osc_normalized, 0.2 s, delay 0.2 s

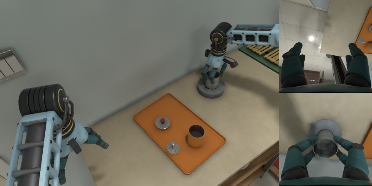R 556 -416 85, 0 0 -100, 0 100 0, 38, tips 19 -27 130, 19 27 131, -19 28 131, -19 -29 131. L 537 238 277, 0 0 -100, 0 -100 0, 112, tips 19 66 131, 19 -66 131, -19 -66 131, -19 66 131. Camera 205 260 791, 55 -40 -74, -67 -73 -10

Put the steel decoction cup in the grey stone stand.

[0.003, 0.000, -0.027, 0.000, 0.000, 0.000, 0.59, 0.000, 0.000, 0.000, 0.000, 0.000, 0.000, 0.000, 0.000, 0.000, 0.000, 0.000, 0.000, 0.000, 0.000, 0.000, 0.000, 0.000, 0.000, -1.00, 0.000, 0.000, 0.000, 0.000, 0.000, 0.000, 0.000, 0.000, 0.000, 0.000, 0.000, 0.000]
